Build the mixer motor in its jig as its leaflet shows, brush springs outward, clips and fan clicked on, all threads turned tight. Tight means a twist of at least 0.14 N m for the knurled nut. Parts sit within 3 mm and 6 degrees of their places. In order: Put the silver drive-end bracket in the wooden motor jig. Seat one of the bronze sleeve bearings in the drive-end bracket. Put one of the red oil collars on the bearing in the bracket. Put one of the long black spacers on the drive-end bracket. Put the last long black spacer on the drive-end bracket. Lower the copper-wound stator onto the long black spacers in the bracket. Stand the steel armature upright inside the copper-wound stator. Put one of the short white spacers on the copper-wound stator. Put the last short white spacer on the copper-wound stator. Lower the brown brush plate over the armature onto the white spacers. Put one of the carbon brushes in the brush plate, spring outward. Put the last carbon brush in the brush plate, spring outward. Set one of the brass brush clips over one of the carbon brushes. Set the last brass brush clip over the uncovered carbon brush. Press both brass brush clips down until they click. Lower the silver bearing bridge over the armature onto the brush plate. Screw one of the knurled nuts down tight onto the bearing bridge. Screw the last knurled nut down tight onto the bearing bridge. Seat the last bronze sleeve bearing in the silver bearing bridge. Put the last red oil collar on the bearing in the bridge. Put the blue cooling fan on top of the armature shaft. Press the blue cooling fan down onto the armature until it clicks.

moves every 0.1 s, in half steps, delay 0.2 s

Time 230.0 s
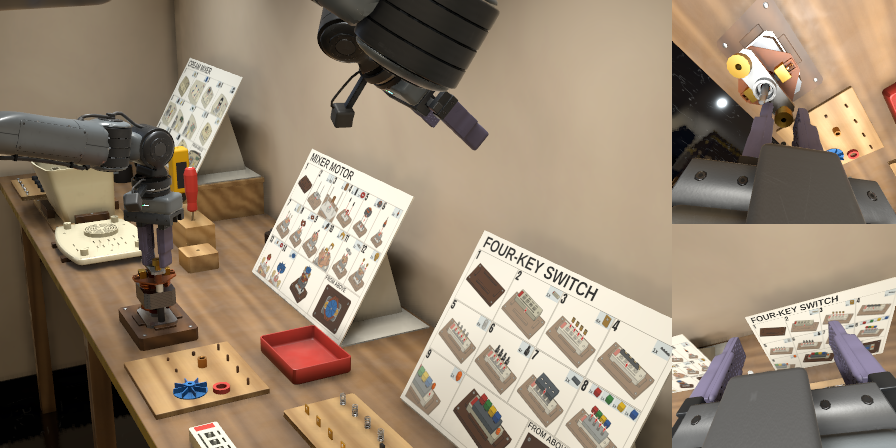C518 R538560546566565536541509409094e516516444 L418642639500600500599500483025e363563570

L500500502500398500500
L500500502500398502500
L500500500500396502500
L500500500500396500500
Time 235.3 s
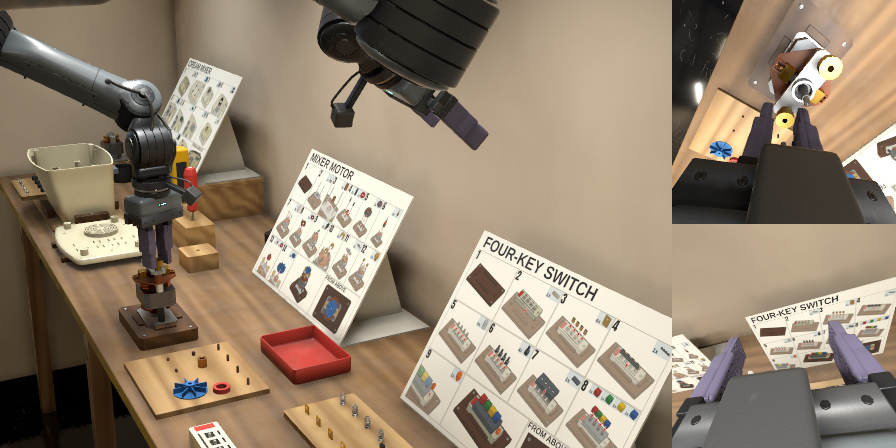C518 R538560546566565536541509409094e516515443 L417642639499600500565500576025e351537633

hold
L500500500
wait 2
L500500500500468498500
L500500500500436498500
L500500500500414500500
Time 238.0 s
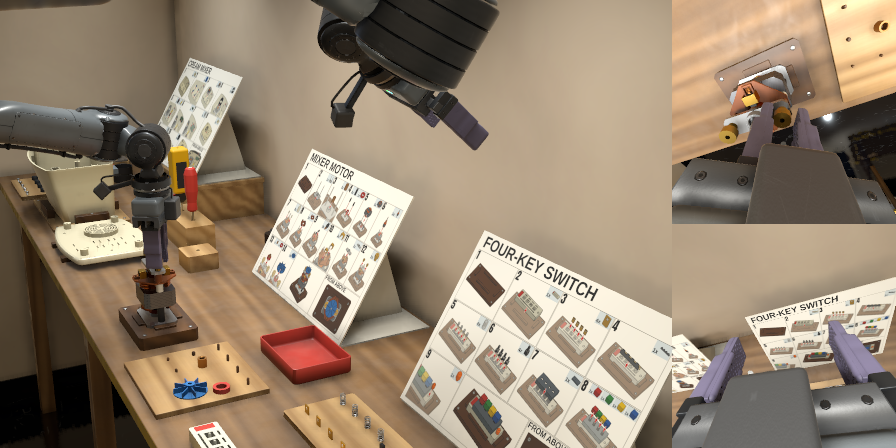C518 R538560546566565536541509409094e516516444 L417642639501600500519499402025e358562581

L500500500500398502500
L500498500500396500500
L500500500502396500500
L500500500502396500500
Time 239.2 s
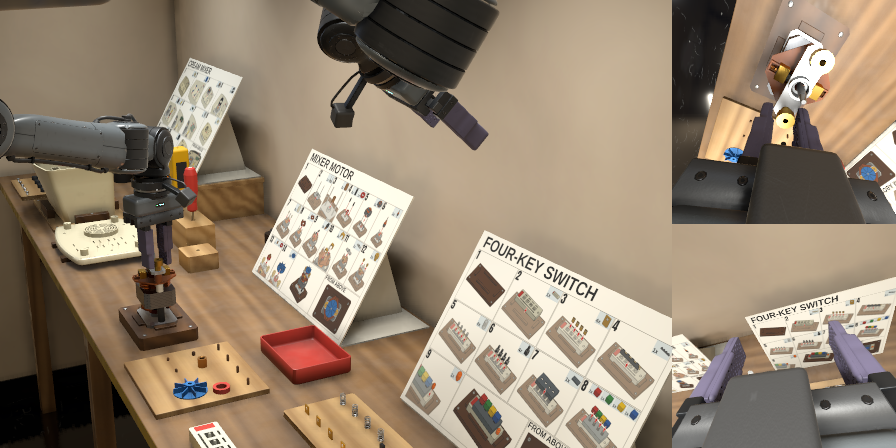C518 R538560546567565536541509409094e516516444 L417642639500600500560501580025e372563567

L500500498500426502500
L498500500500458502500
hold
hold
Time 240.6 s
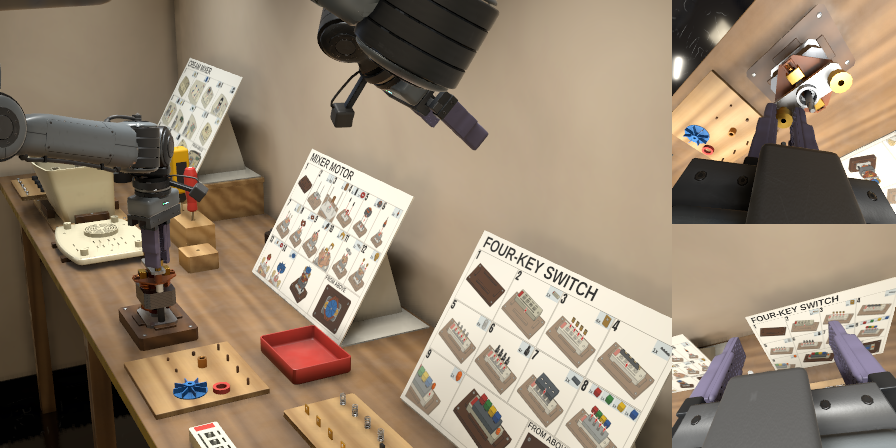C518 R538560546566565537541509409094e516516444 L418642640500600500558500581018e372563567

L500500498500608502500
L500500498500608502500
L500500498500608500500
L500500498500608500500
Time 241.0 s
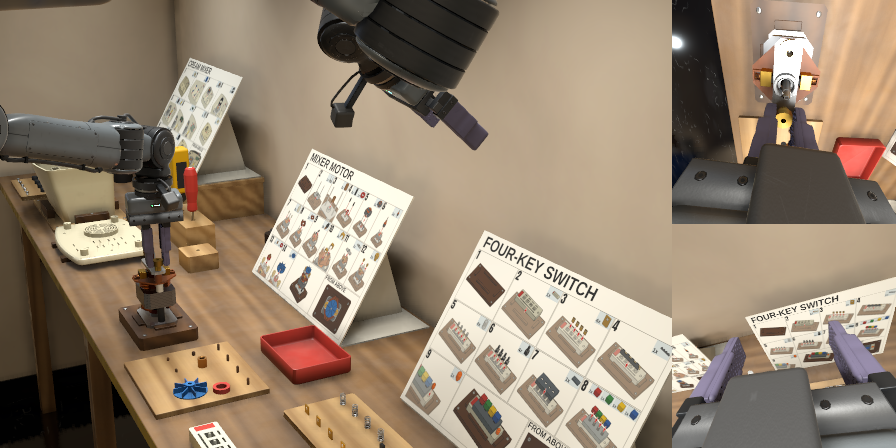C518 R538560546566565537541509409094e516516444 L418642640500600501599500512018e365563569

L500500498500608500500
L500500498500608502500e479500531
L500500498500606502500
L500500498500606500500
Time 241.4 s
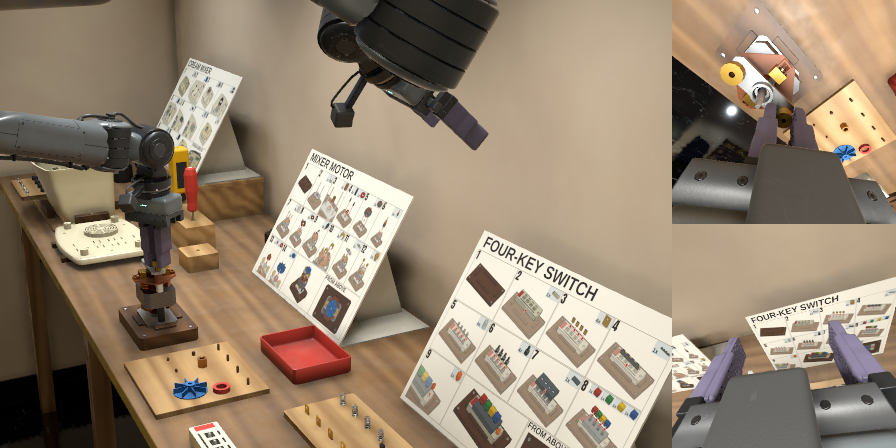C518 R538560546566565536541509409094e516516444 L418642640500600501576500435018e361563574

L500500498500606500500
L500500498500606500500
L500500498500606502500
L500500498500606502500
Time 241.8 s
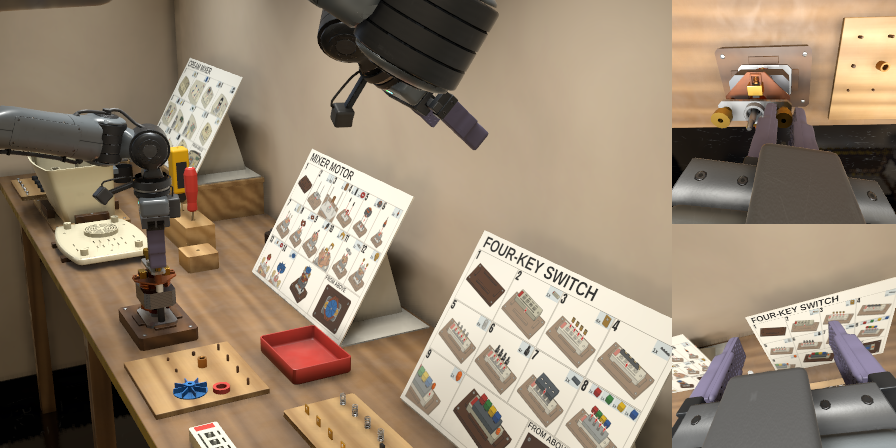C518 R538560546566565537541509409094e516516444 L418642640501600500504500400018e357562582

L500500498500606500500
L500500498500606500500
L500500498500606500500
L500500498500606500500
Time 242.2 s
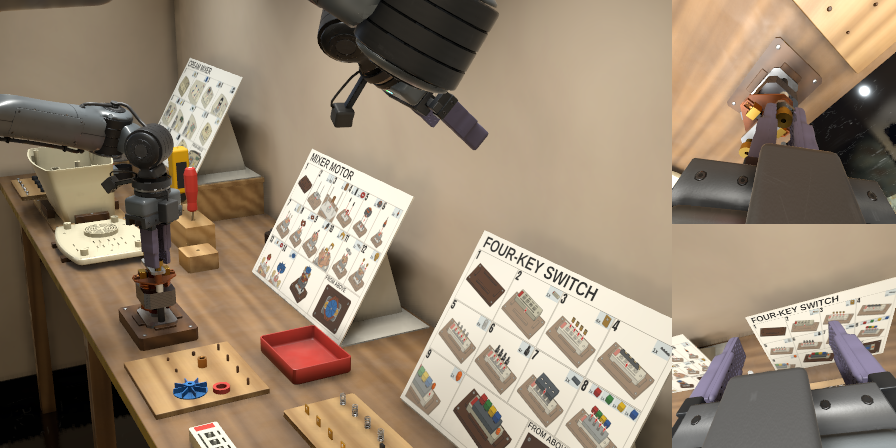C518 R538560546566565537541509409094e516516444 L418642640500600500430500429018e352559596

L500500498500606500500
L500500498500606500500
L500500498500608500500e494472552
L500500498500602500500
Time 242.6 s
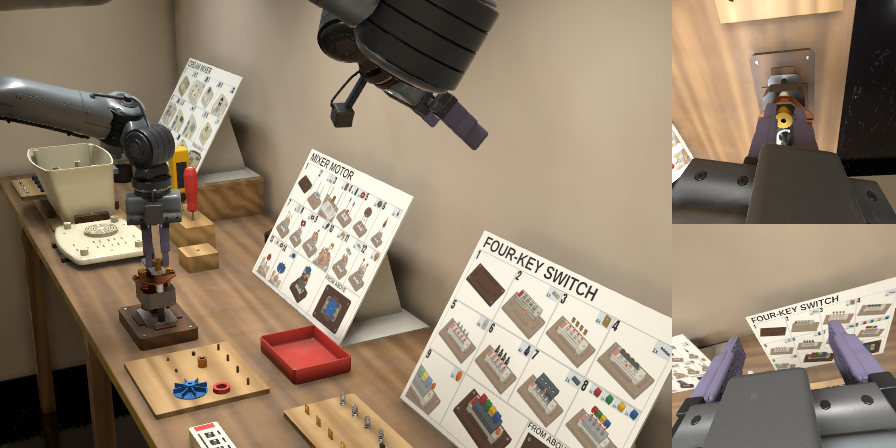C518 R538560546566565537541509409094e516516444 L418642640500600500400500502018e349553611

L500500498500576500500
L500500498500550500500
L500500498500540500500
L502500500500538500500
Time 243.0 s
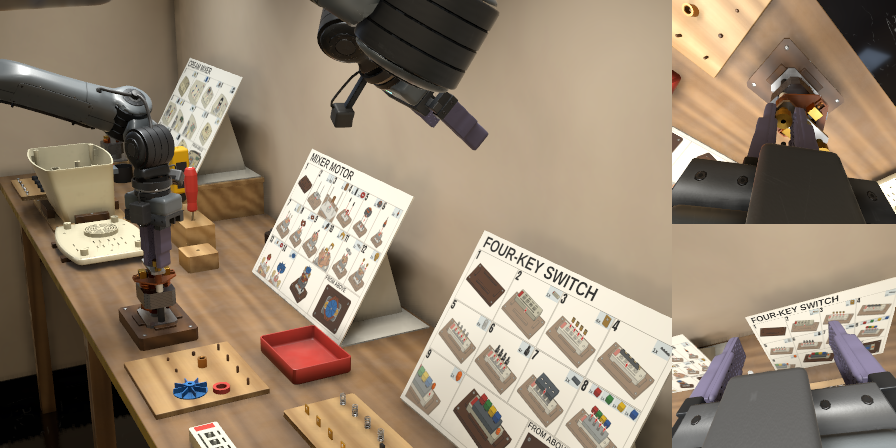C518 R538560546566565536541509409094e516516444 L417642639500600500418500557019e348548619

L502500500500536500500
L502500500500536500500
L502500500500536500500
L502500500500534500500
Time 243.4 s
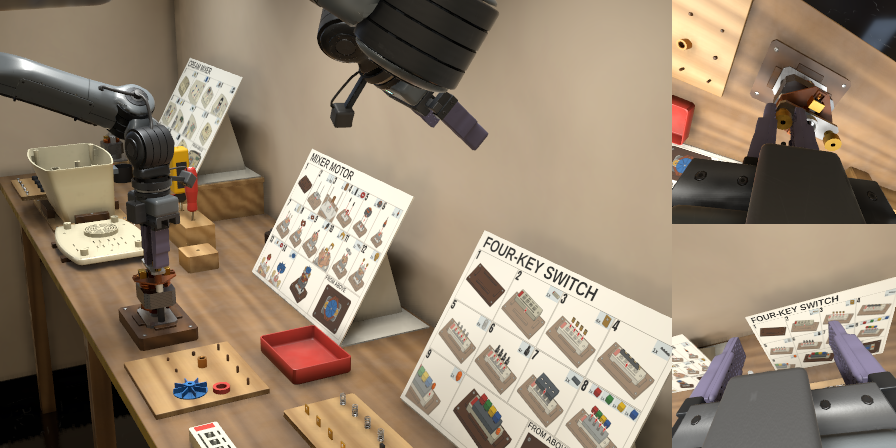C518 R538560546566565536541509409094e516516444 L417642639499600500440500580019e349546622

L502500498498534500500
L502500498498536500500e502496506
L502500498500538500500
L500500498500490500500
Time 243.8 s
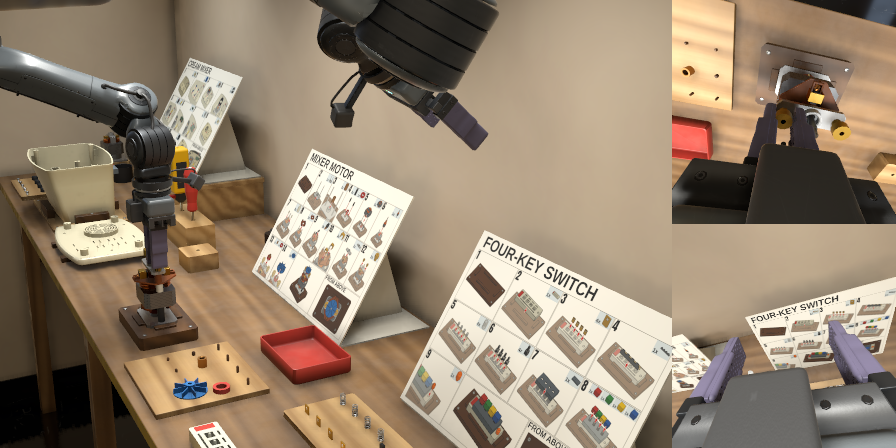C518 R538560546566565536541509409094e516516444 L417642640499600499460500592019e349544624

hold
hold
hold
hold
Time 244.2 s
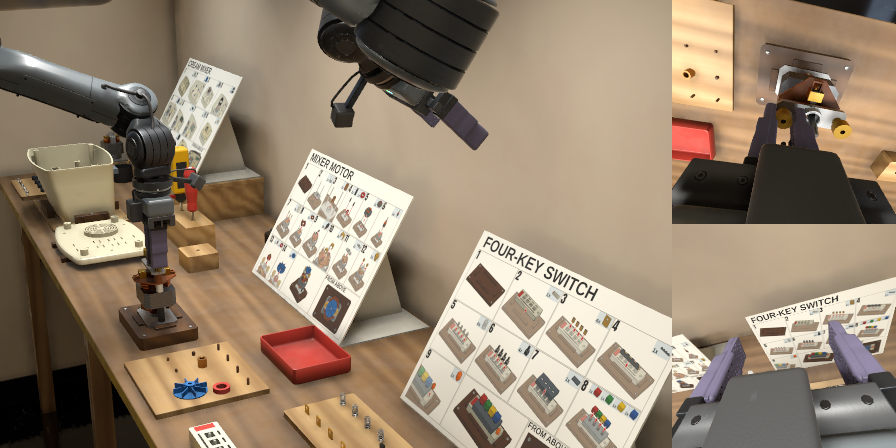C518 R538560546566565537541509409094e516516444 L417642640499600500456500590018e349545624

L500500498500512500500
L500500498500526500500
L500500498500532500500
L500500498500530500500
L502500498498518500500
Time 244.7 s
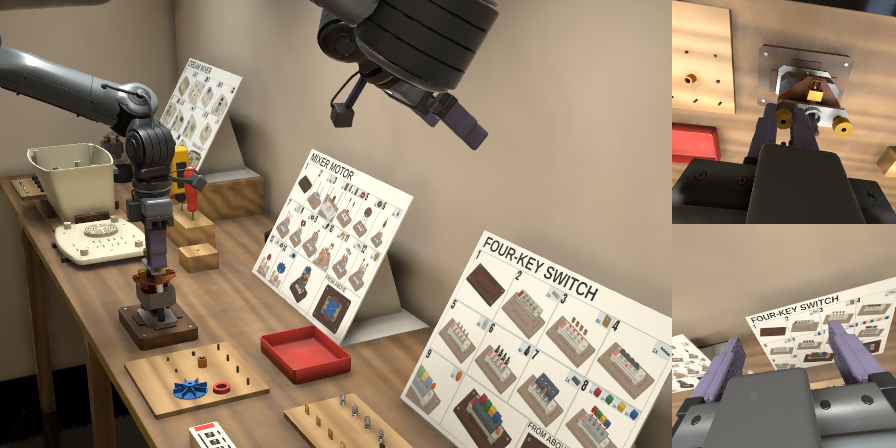C518 R538560546566565537541509409094e516516444 L417642640499600500467500594019e349544625

hold
L502500498500502500500
hold
L500500498500500500500
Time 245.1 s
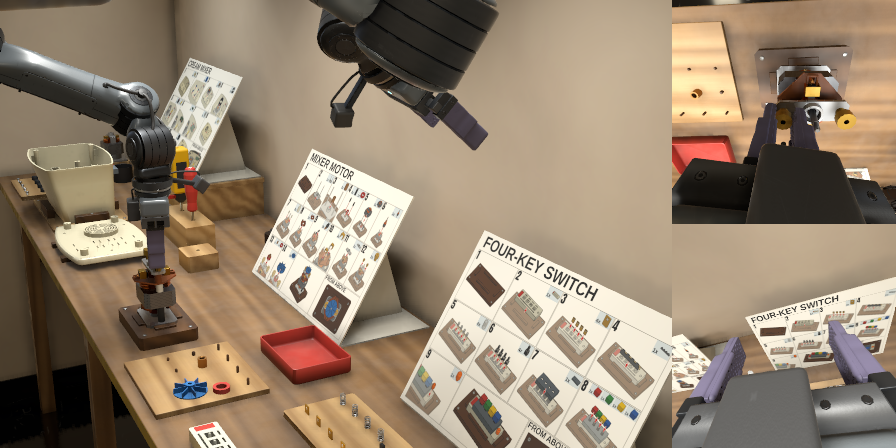C518 R538560546566565537541509409094e516516444 L417642640499600500477500597019e350543626

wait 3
L502500498500500500510
L502500498500500500507
hold
L500500500
hold
L498488502
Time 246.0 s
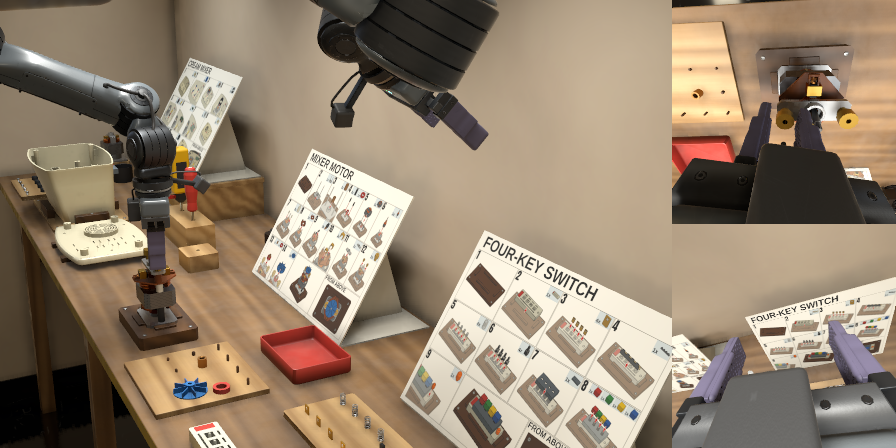C518 R538560546567565536541509409094e516516444 L417642639499600500477500597029e350543626

L500474500
L502460500500498500500
L504450496500494500500
L511468484500474500500
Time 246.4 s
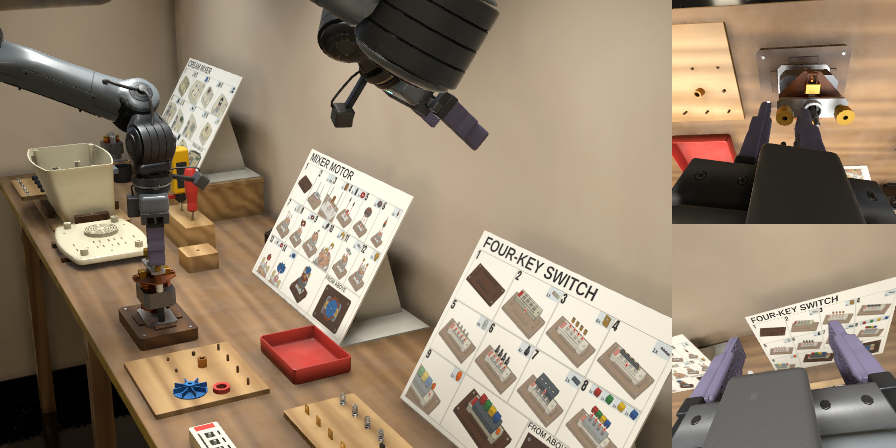C518 R538560546566565536541509409094e516516444 L417637639499600500477500597026e348542627

L519496471498452500500
L524514459498440500500
L526518461500434500500
L526526461500432500503e516536453
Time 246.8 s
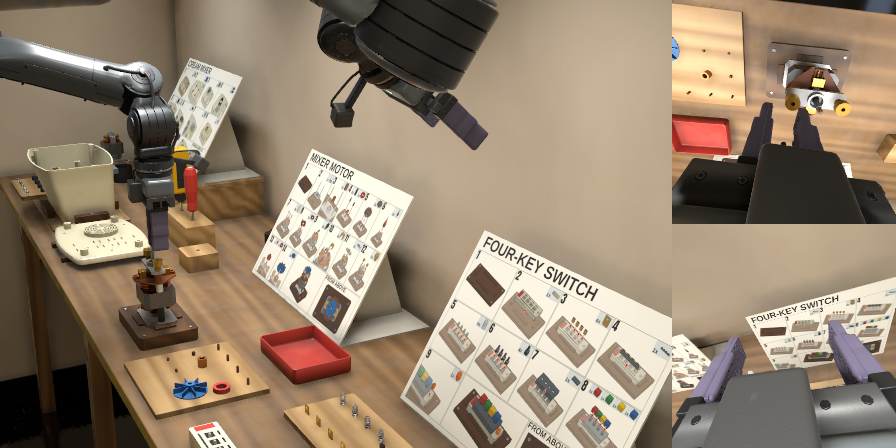C518 R538560546566565536541509409094e516516444 L420633635500600499453501588026e350545624

L528536457500432500500
L528546455500434500500
L526550459502434500500
L526550459502434500500
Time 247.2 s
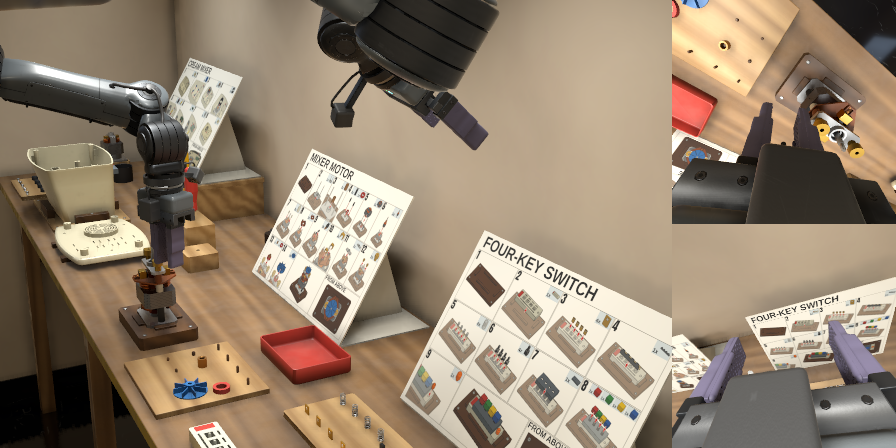C518 R538560546566565536541509409094e516516444 L426640626500600499415501553029e354552614

L526550457500432500500
L528550459502432498500
L528550461502434498500
L526550459500434500500
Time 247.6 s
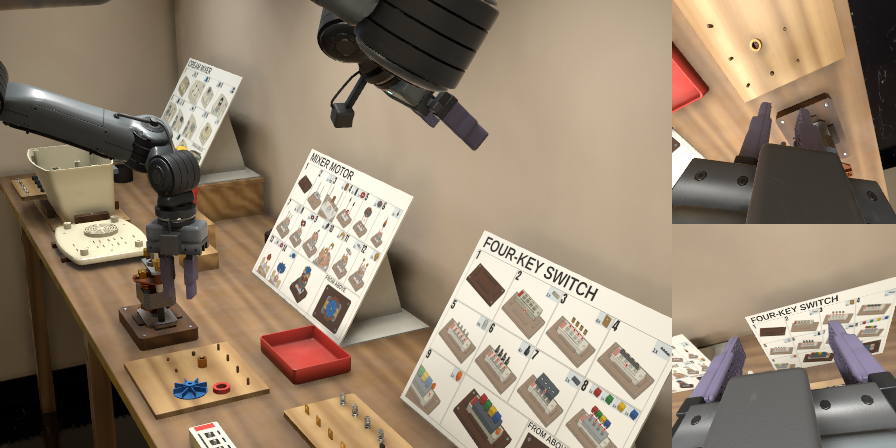C518 R538560546567565536541509409094e516516444 L433653615500600499400500497029e359558603

L526550459500434500500
L524546463502442500500
L519538469502450500500
L515526479502464500500
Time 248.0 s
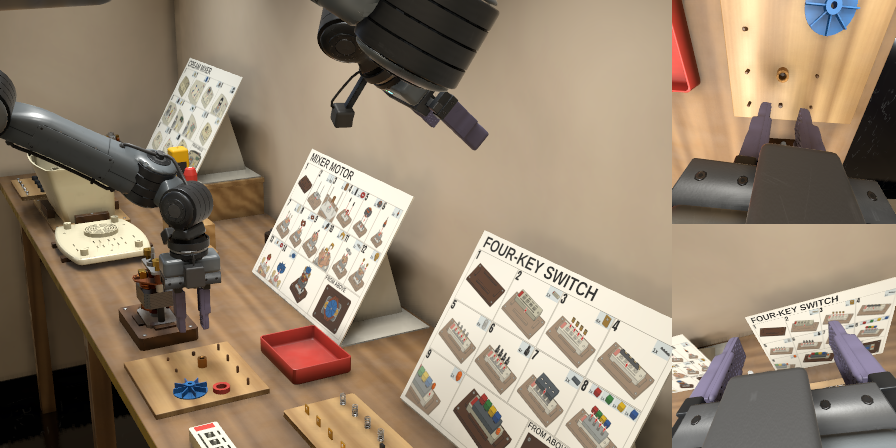C518 R538560546567565536541509409094e516516444 L439664607500600499413499451029e365561594

L509518486502476500500
L504508494500488498500
L502502498
L500500500500500500500
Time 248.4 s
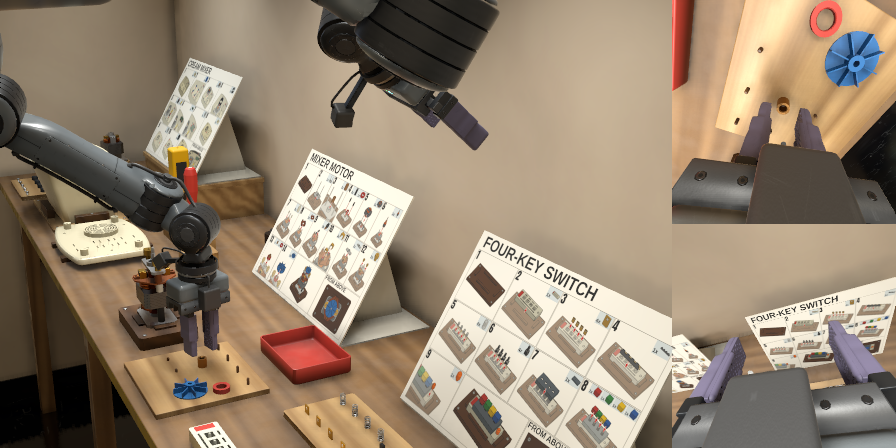C518 R538560546567565536541509409094e516516444 L441668603500600500425500434029e369562590

hold
hold
L500506500
L500516500
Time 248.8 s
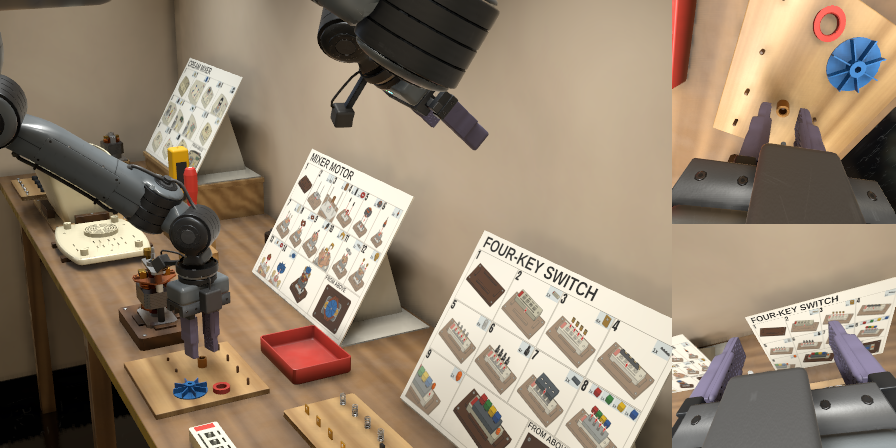C518 R538560546566565536541509409094e516516444 L441668603500600500425500434029e369562590

L502520500
L502516500
L500510502
hold
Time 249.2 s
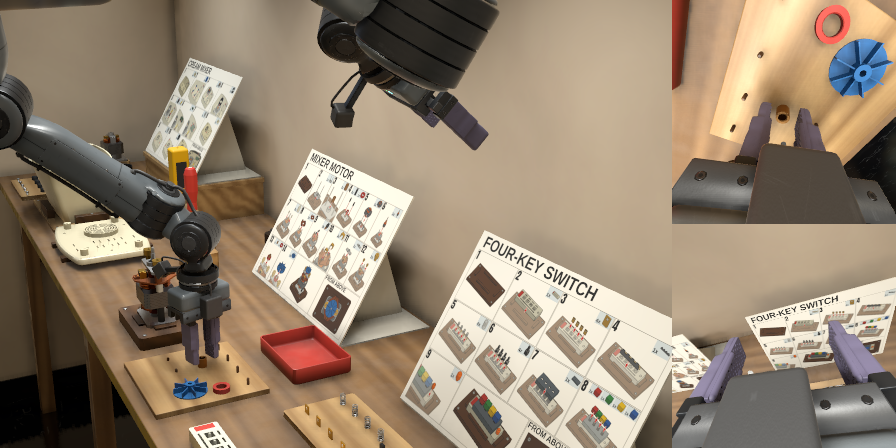C518 R538560546567565536541509409094e516516444 L441672603500600500425500434029e371562590

hold
L500500500500500500478
hold
hold
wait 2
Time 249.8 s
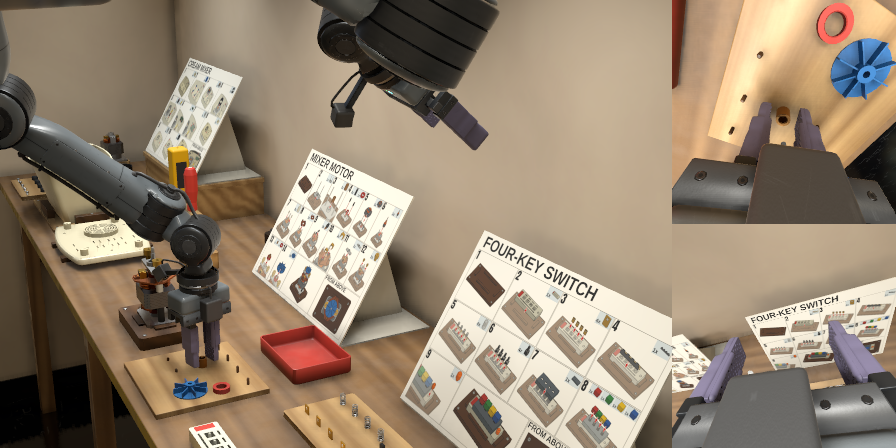C518 R538560546566565536541509409094e516516444 L441673603500600500425500434029e372562591

hold
hold
hold
L500484500
L498464502500498500500
